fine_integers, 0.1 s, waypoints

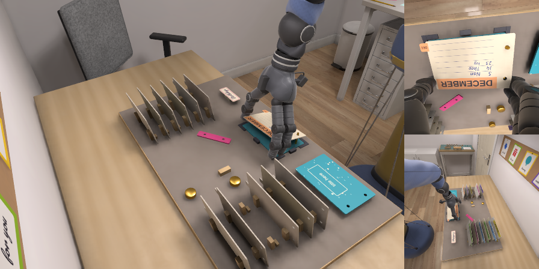R 748 -117 50, 26 1 -97, 15 99 5, 140, tips 0 -83 176, 15 74 178, -15 85 179. Base. Camera 1160 328 571, -35 -66 -67, -87 50 -3
74845,-11656,5040,2198,28737,473,14031,0,-8328,17617,1517,7403,17819,-1517,8502,17884,0,0,0

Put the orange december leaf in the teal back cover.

74811,-11576,4398,2218,28730,461,12573,0,-7396,17842,1517,6189,18044,-1517,8492,17905,-4,-2,-2
